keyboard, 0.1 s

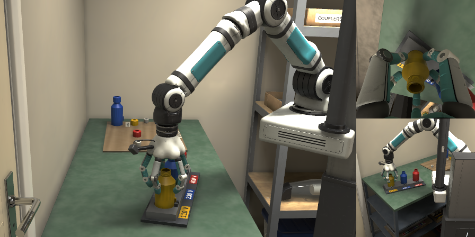R -17 485 1020, 0 100 0, 44 0 90, 67, tips 0 -41 147, 38 -13 147, 27 32 146, -22 36 146, -40 -11 147. Base. Camera 581, 1 27 96, 100 -4 0

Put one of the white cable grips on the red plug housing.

> r1 middle -1 0 0 ring -1 -1 0
